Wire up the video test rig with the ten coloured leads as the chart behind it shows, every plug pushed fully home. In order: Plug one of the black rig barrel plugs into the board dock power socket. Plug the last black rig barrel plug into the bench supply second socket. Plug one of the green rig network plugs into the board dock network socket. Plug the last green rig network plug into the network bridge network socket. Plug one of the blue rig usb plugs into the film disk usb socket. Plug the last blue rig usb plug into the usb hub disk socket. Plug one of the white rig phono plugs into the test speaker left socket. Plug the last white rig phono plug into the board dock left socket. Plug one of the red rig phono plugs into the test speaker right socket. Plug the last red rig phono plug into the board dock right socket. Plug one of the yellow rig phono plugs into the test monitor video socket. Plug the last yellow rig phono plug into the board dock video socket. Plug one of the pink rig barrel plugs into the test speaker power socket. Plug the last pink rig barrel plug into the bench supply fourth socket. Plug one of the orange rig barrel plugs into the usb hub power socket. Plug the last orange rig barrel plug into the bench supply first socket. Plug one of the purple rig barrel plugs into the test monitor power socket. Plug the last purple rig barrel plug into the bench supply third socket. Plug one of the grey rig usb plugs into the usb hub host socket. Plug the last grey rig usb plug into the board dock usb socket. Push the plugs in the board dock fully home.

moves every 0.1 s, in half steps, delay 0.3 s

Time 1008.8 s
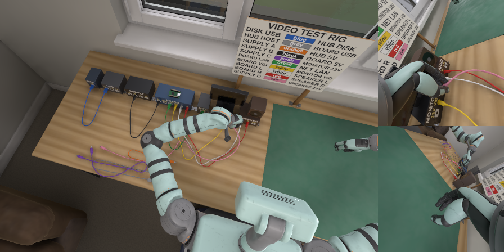C568 R667732315501600506403500525020t513523604i520556605m506556606e671687239 L549732343499600501412500452005t512470605i520453605m504452605e459707315

hold
hold
hold
hold
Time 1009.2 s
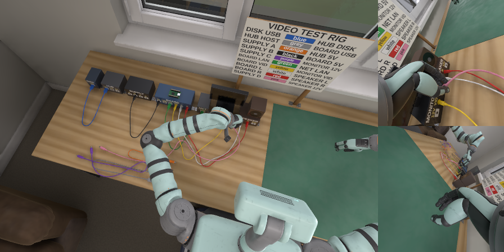C568 R667732315501600506403500525020t513523604i520556605m506556606e671687239 L549732343499600501412500452005t512470605i520453605m504452605e459707315

hold
L508502495500510500500
L521506491500522500500
L531510489500532500500
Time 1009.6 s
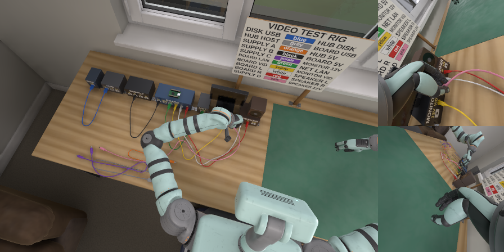C568 R667732315501600506403500525020t513523604i520556605m506556606e671687239 L549732343499600501412500452005t512470605i520453605m504452605e459707315

L539516486502542499500
L548520483502550499500
L555522481502556499500
L555522481502558499500
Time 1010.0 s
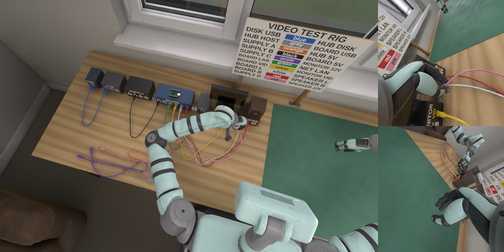C568 R667732315501600506403500525020t513523604i520556605m506556606e671687239 L556735341500600502403500475005t512470605i520453605m504452605e465711317

L551522483502554499500
L543526493500544500500
L533532503500532500500
L520532509502518499500
